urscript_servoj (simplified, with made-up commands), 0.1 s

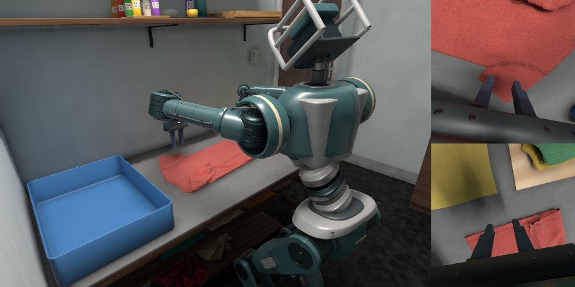R joints 81 25 -80 74 -97 97 -48, 539 -134 83, -7 -2 -100, -99 -12 7, 34. L joints 100 35 -110 71 -77 79 -130, 571 247 95, 0 0 -100, -29 96 0, 34. Torso joints 319. Base. Camera -479 685 570, 78 -48 -40, -54 -84 -4
right: servoj([1.4217, 0.4312, -1.3949, 1.2903, -1.6952, 1.6972, -0.8417])
right: rq_move(176)
left: servoj([1.7506, 0.6137, -1.9220, 1.2366, -1.3460, 1.3867, -2.2737])
left: rq_move(177)
set_torso([0.319])
set_base([0.000, 0.000, 0.0000])

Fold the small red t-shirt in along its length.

right: servoj([1.4229, 0.4353, -1.3937, 1.3029, -1.6941, 1.6994, -0.8338])
left: servoj([1.7561, 0.6215, -1.9237, 1.2534, -1.3509, 1.3850, -2.2643])
set_base([0.021, 0.001, -0.0306])
